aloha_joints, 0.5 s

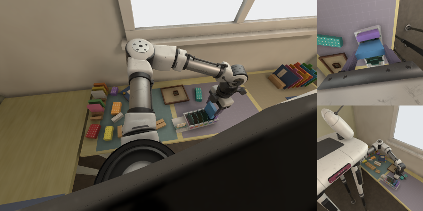R joints 9 102 98 111 -99 -78 -22, 450 -414 125, 0 1 -100, -100 10 0, 72. Torso joints 634. Base. Head -20 56. Camera 236 -25 648, 52 -19 -83, -35 -94 0
[0.150, 1.776, 1.718, 1.937, -1.720, -1.370, -0.386, 0.66, 0.634, 0.000, 0.000, 0.000, -0.355, 0.982]

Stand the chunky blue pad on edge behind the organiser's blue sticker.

[0.173, 1.717, 1.814, 1.928, -1.634, -1.301, -0.403, 0.63, 0.633, 0.000, 0.000, 0.000, -0.354, 0.981]
